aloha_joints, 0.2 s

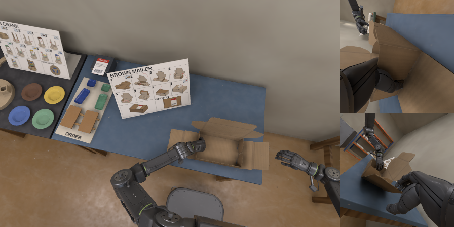R joints 12 66 -35 84 150 -58 -106, 437 -298 99, 19 55 -81, 28 77 58, 46, tips 13 10 105, 18 68 105, 3 69 105, -10 69 103, -23 71 92. L joints 22 46 -57 108 40 -35 -45, 458 116 17, 55 6 -83, -6 100 3, 0, tips 10 -30 105, 17 -41 104, 3 -43 104, -11 -43 103, -24 -42 92. Torso joints 784. Base. Camera 191 230 1098, 35 7 -93, 21 -98 1
[0.377, 0.800, -0.986, 1.881, 0.698, -0.612, -0.793, 0.00, 0.010, -0.030, 0.105, 0.017, -0.041, 0.104, 0.003, -0.043, 0.104, -0.011, -0.043, 0.103, -0.024, -0.042, 0.092, 0.203, 1.146, -0.605, 1.461, 2.609, -1.013, -1.850, 0.57, 0.013, 0.010, 0.105, 0.018, 0.068, 0.105, 0.003, 0.069, 0.105, -0.010, 0.069, 0.103, -0.023, 0.071, 0.092, 0.784, 0.000, 0.000, 0.000]

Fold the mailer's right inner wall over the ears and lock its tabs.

[0.375, 0.796, -0.992, 1.861, 0.698, -0.600, -0.802, 0.01, 0.014, -0.045, 0.101, 0.017, -0.038, 0.102, 0.003, -0.043, 0.103, -0.010, -0.041, 0.102, -0.024, -0.042, 0.092, 0.168, 1.042, -0.537, 1.393, 2.541, -1.055, -1.862, 0.58, 0.013, 0.010, 0.105, 0.018, 0.069, 0.105, 0.003, 0.070, 0.105, -0.010, 0.069, 0.102, -0.023, 0.071, 0.092, 0.783, 0.000, 0.000, 0.000]
